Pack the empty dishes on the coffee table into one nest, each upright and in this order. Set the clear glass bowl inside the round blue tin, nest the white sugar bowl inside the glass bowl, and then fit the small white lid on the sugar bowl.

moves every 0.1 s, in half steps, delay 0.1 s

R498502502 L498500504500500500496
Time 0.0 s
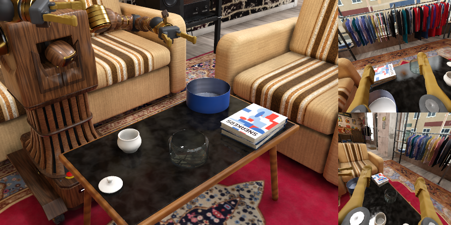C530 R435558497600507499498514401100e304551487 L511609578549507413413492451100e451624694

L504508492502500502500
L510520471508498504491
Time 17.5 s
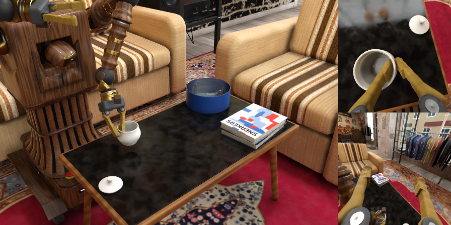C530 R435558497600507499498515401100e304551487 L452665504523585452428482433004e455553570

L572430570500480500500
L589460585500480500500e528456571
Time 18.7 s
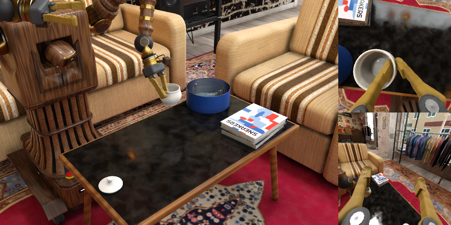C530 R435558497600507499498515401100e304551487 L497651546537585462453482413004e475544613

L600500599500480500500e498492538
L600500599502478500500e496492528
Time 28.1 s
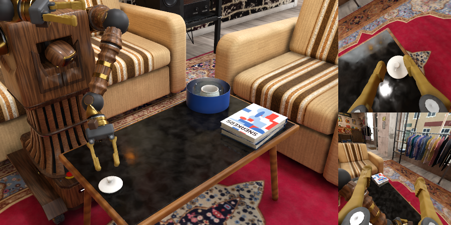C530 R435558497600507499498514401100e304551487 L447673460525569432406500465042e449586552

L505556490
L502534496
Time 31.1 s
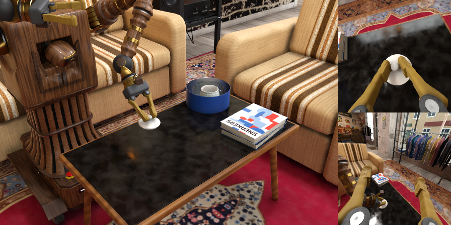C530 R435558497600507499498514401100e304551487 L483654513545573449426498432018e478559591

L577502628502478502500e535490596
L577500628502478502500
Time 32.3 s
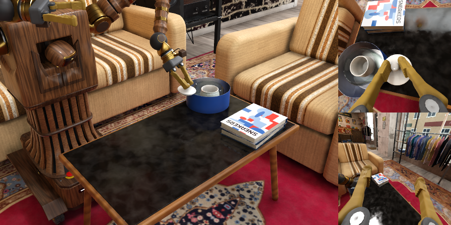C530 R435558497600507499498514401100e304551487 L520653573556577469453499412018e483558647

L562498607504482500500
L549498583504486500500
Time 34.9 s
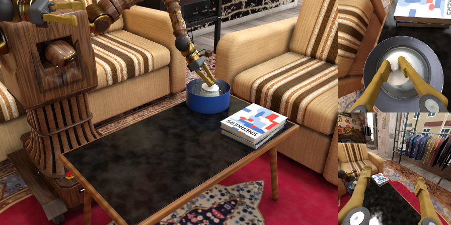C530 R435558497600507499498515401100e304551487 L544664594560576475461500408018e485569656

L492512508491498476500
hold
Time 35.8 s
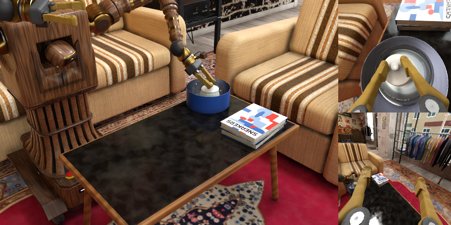C530 R435558497600507499498514401100e304551487 L544665595567569473462500407040e485578663

L496496504e505484482
L492480506e500460472
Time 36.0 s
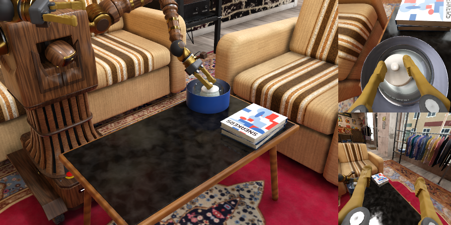C530 R435558497600507499498514401100e304551487 L544665595567569473462500407040e485577663

L484460509500502498507e492428462
L473434514e477388449
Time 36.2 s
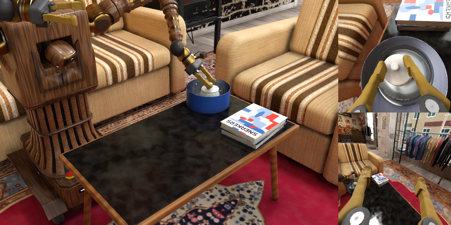C530 R435558497600507499498514401100e304551487 L543664595567569473462500407040e484573662

L459414520500500500515e458360438
L449402525e440346431
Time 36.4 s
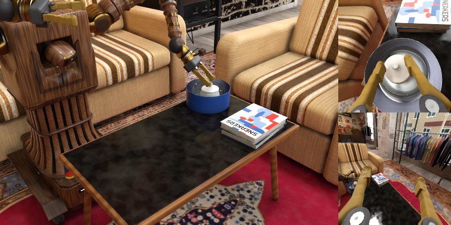C530 R435558497600507499498514401100e304551487 L541658595567568472461500408050e481564659

L445398527500498500505e423346420
L451414527e425364412
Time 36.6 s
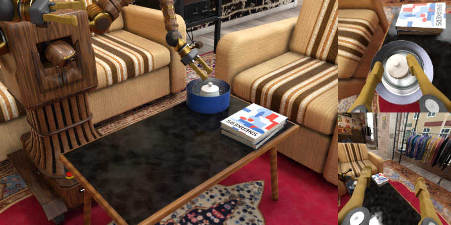C530 R435558497600507499498514401100e304551487 L537650597567568472461500408059e475552656

L461436522e435392412
L477464515502498502500
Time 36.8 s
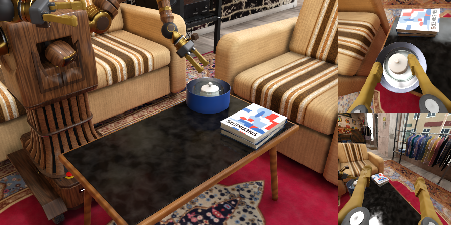C530 R435558497600507499498514401100e304551487 L533642599568568472461500408060e469542650

L488482509
hold
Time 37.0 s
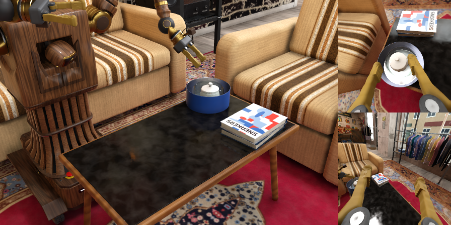C530 R435558497600507499498514401100e304551487 L531639600568568472462500408060e466539647

hold
hold
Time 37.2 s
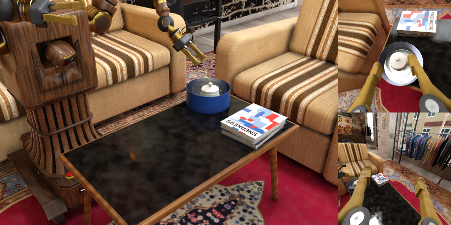C530 R435558497600507499498514401100e304551487 L531639600567569473462500407060e466538647

hold
hold
hold
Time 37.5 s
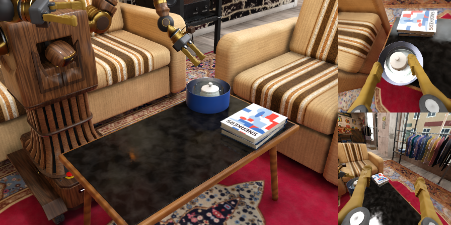C530 R435558497600507499498514401100e304551487 L531639600567569473462500407060e466538647

L502500504
hold
hold
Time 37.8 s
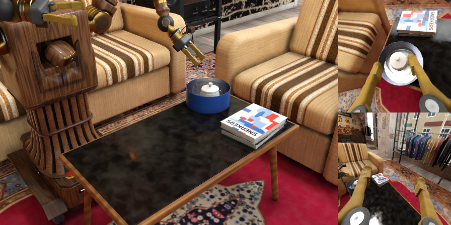C530 R435558497600507499498514401100e304551487 L531639600567569473462500407060e466538647

hold
hold
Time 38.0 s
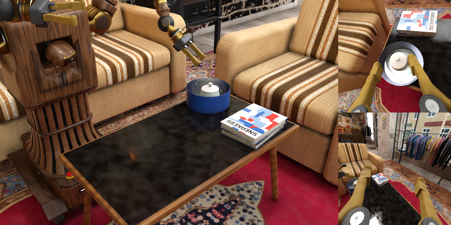C530 R435558497600507499498514401100e304551487 L531639600567569473462500407060e466538647

hold
hold
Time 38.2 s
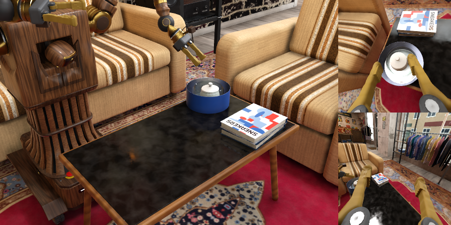C530 R435558497600507499498514401100e304551487 L531639600567569473462500407060e466538647

hold
hold
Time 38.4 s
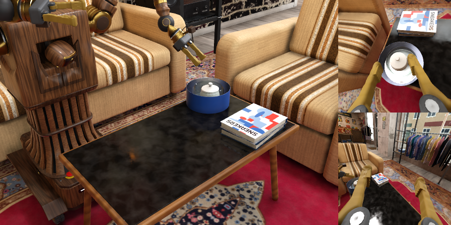C530 R435558497600507499498514401100e304551487 L531639600567569473462500407060e466538647

hold
hold
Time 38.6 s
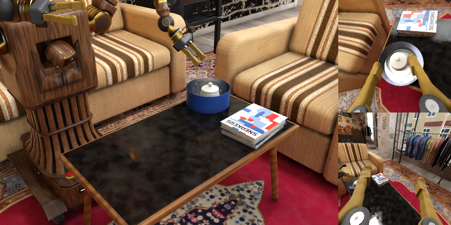C530 R435558497600507499498514401100e304551487 L531639600567569473462500407060e466538647

done
